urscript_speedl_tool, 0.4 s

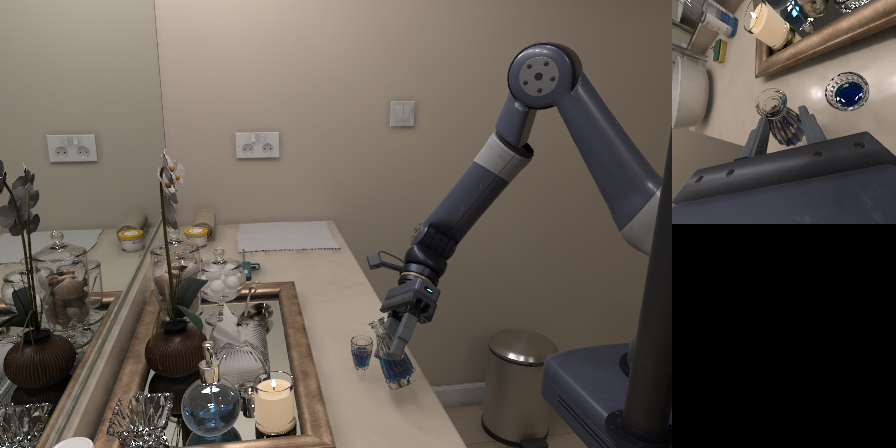R 91 457 828, -40 65 -65, -39 52 76, 43. Camera 1363, 0 28 96, 100 -1 0

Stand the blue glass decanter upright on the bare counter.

speedl(in_tool([0.004, -0.011, 0.040, -0.36, 0.19, -0.61]), a=5)
rq_move(178)
